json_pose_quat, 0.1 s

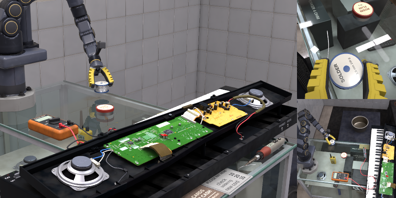R 162 276 52, 70 -41 -59, -50 -87 0, 48. Camera 1389 -969 557, -60 74 -31, 78 63 2
{"arm": {"position": [0.162, 0.276, 0.052], "rotation": [0.120, 0.860, -0.230, 0.438], "gripper": 0.048}}

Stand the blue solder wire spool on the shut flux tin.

{"arm": {"position": [0.192, 0.249, 0.069], "rotation": [0.123, 0.859, -0.233, 0.439], "gripper": 0.039}}
